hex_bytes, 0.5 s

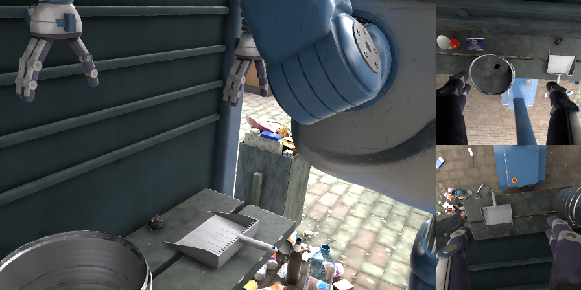R 93 244 967, 1 100 -4, -61 -3 -79, 126, tips 0 -75 146, 12 74 147, -12 74 147. L -279 196 747, 0 100 0, 55 0 84, 126, tips 0 75 145, 12 -74 147, -12 -74 147. Camera 1235, 3 37 93, 100 -8 0

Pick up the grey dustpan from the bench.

7CD8E8D286838FABE200080080080080080080080080080080D800800800800800000800800800800800800800800800
